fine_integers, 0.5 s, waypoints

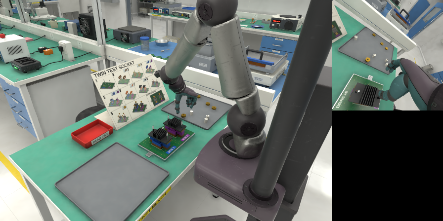R 382 -140 142, 0 -1 -100, -16 -99 1, 65, tips 15 7 124, 24 86 125, 6 88 126, -10 40 66, -21 39 60. Base. Camera -96 616 680, 52 -67 -53, -79 -62 1
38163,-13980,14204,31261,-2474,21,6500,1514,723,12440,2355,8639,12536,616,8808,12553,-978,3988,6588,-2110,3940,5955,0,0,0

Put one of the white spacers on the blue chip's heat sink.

34925,-23359,10017,30186,-8573,-26,3572,1507,2164,12456,2355,7055,12545,615,7223,12553,-982,3991,6584,-2094,3892,5973,-25,30,0
